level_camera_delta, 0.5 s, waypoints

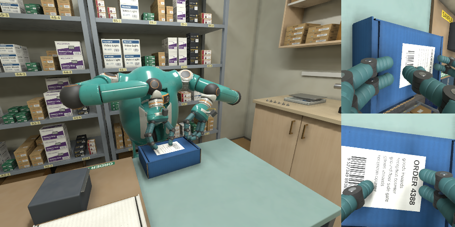R -45 308 580, 13 91 -39, -85 -10 -52, 55, tips 0 -39 145, 12 33 147, -12 33 148. L 67 294 621, -50 69 -53, -67 -69 -27, 10, tips 0 14 145, 12 -14 146, -12 -13 147. Base. Camera 392, -1 30 95, 100 3 0

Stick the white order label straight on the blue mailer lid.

R509510500528511507558t500474500i500526499m500530499 L505512500518523509490t500492500i500507500m500508500 B500500500
